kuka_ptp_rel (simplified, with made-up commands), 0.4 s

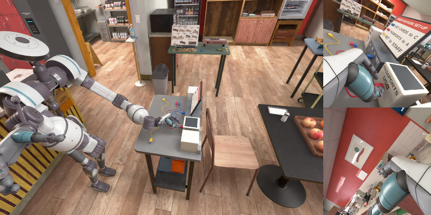R joints 65 1 31 128 -21 -76 66, 607 -569 671, 99 -12 3, -12 -99 5, 119, tips 21 -14 152, 30 130 154, 6 130 155. L joints 50 14 -45 80 -26 -87 146, 884 156 87, 83 0 -55, 0 -100 0, 12, tips 22 -36 153, 23 -81 155, 9 -56 79. Torso joints 555. Base. Camera 993 -723 1023, -20 74 -65, 98 21 -6

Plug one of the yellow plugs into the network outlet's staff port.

R: PTP_REL {A1 0.09, A2 0.06, A3 0.05, A4 -0.03, A5 0.06, A6 -0.03, A7 0.00}
L: PTP_REL {A1 -4.54, A2 8.90, A3 -1.63, A4 13.24, A5 7.16, A6 8.98, A7 -6.54}
L: GRIP(16.7)
L: SET_middle({middle_x -0.5, middle_y 0.2, middle_z 4.1})
